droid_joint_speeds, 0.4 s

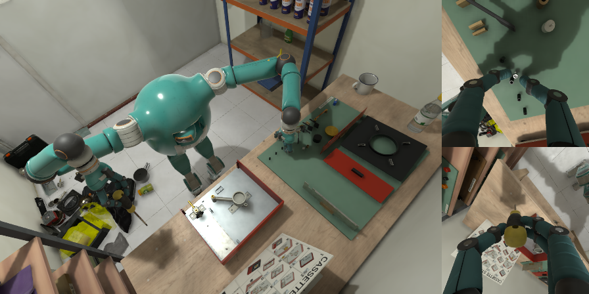R joints 136 111 -64 119 -65 108 82, 366 -363 298, 34 -1 -94, -74 61 -28, 22, tips 0 -21 144, 12 17 146, -12 20 146. L joints 94 85 -65 109 -83 89 26, 472 312 31, -3 1 -100, 94 -35 -3, 42, tips 0 15 146, 12 -14 146, -12 -74 147. Torso joints 411. Base. Camera 836 -185 972, -50 24 -83, 60 79 -13

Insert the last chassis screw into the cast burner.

[0.00, 0.00, 0.00, 0.00, 0.00, 0.00, 0.00, 0.94, 0.000, 0.000, 0.000, 0.000, 0.000, 0.000, 0.000, 0.000, 0.000, -0.04, -0.01, -0.01, 0.00, -0.03, -0.04, 0.00, 0.66, 0.000, 0.000, 0.000, 0.000, 0.000, 0.000, 0.000, 0.000, 0.000, 0.000, 0.000, 0.000, 0.000]
